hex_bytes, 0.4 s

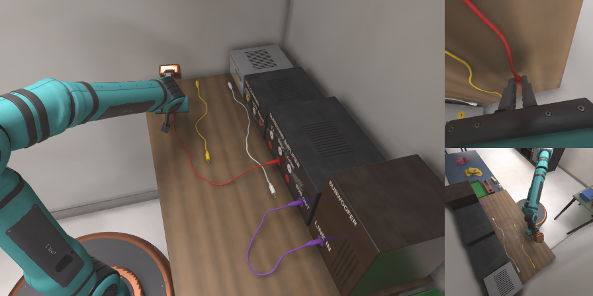R -172 761 905, -6 79 60, -100 -1 -9, 12. Camera 1580, 0 72 69, 100 0 0

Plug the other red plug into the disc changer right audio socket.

7D85C565EA23806ABEFFF
